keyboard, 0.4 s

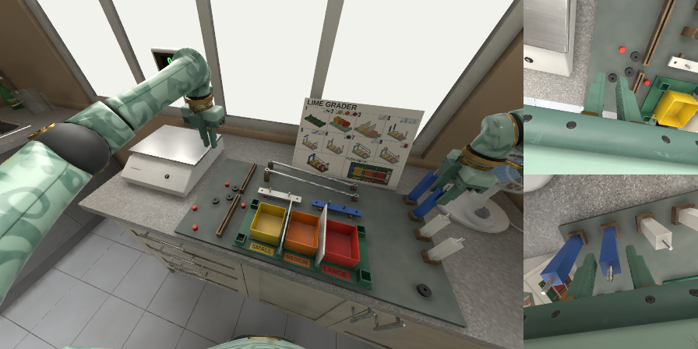R 516 395 324, 0 100 0, -31 0 -95, 40. L -167 320 477, 0 100 0, 95 0 -30, 16. Base. Camera 532, 0 70 72, 100 0 0

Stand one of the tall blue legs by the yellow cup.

R> f9
